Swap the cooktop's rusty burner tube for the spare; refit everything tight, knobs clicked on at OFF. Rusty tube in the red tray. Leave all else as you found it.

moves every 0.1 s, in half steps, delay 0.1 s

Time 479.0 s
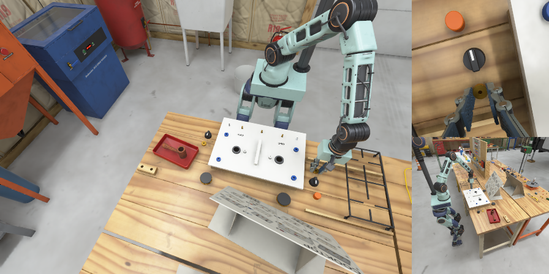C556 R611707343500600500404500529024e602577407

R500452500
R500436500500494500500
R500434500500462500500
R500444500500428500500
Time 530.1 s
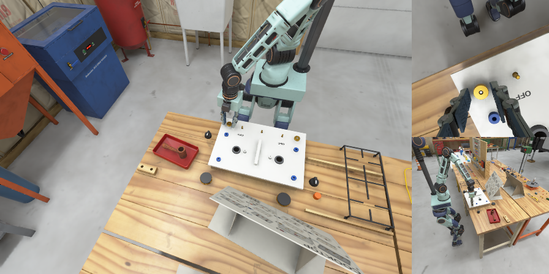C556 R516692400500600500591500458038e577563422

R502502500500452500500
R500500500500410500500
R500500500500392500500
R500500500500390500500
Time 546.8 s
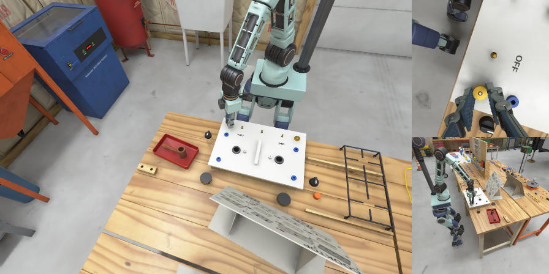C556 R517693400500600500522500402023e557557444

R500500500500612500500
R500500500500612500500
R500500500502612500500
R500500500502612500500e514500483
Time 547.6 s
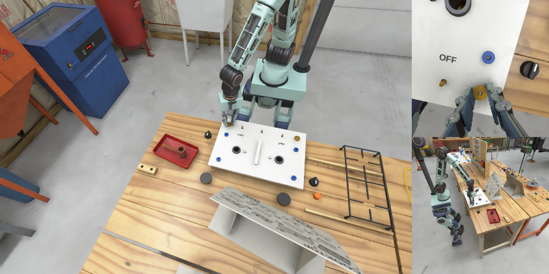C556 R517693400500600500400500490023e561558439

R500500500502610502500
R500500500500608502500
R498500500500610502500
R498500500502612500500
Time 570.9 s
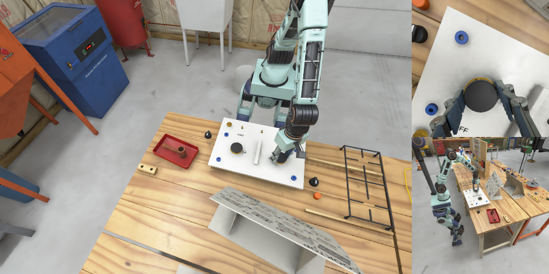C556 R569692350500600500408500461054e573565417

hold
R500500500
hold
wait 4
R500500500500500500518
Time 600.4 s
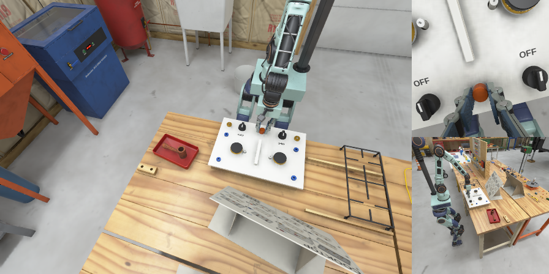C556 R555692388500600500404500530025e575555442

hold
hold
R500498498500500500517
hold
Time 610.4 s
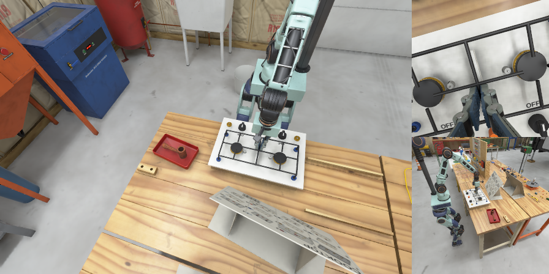C556 R548686361500600501404500530005e573561425

hold
hold
hold
R500500500500500500524
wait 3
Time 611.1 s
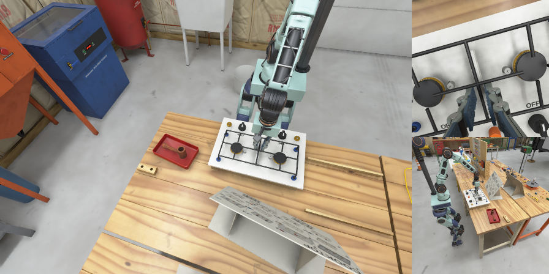C556 R548686361500600501404500530025e573561425

hold
hold
R500494500
R500476500
R500452502500500500540
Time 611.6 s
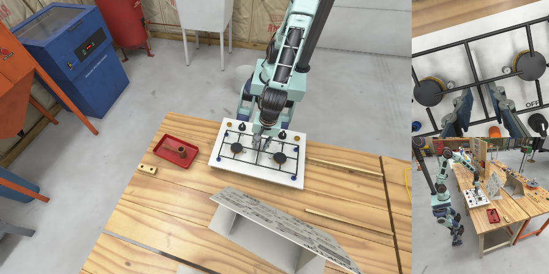C556 R548685361500600501404500530030e573561425

R501428508500500500540
R505416516500500500540
R508414523500500500540
R506424525500500500540
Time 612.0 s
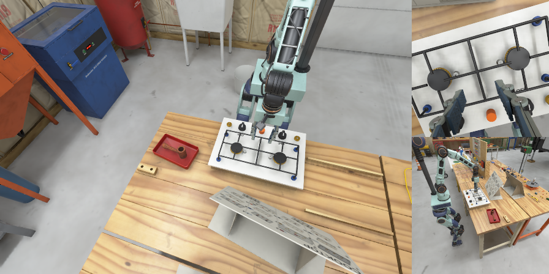C556 R548669364500600500404500530062e574557435

R504446520500500500531
R503466514
hold
R502498500
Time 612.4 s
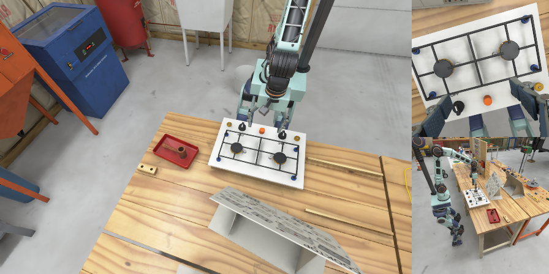C556 R549658368500600499404500530100e575554445

hold
hold
hold
hold
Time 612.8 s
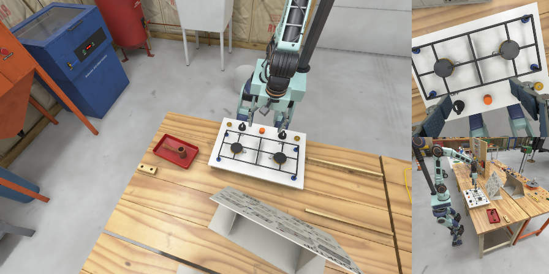C556 R549658368500600500404500530100e575554445

hold
hold
hold
hold
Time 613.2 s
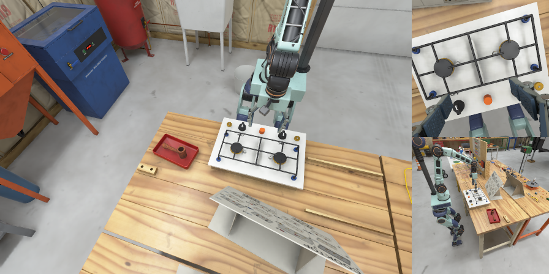C556 R549658368500600500404500530100e575554445

hold
hold
hold
hold
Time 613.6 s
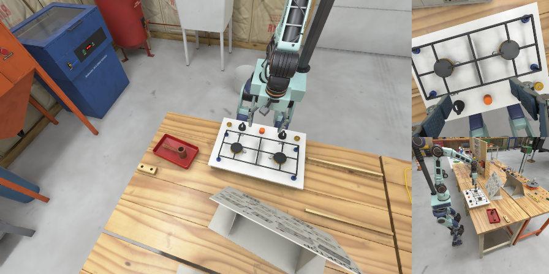C556 R549658368500600500404500530100e575554445

done
